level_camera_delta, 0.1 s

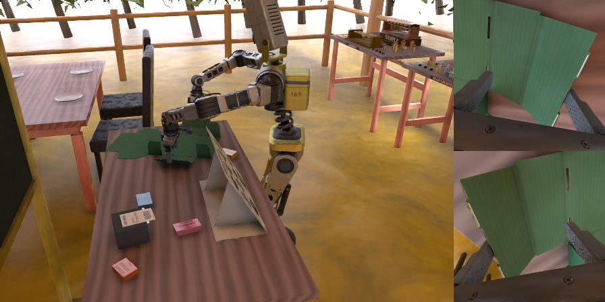R -199 834 2098, -12 97 -21, -13 -23 -96, 100. L -271 834 1649, -6 97 24, -17 23 -96, 100. Base. Camera 906, -1 45 89, 100 2 0

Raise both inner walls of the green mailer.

R497464480486498502499 L504463521514502498499 B500500500
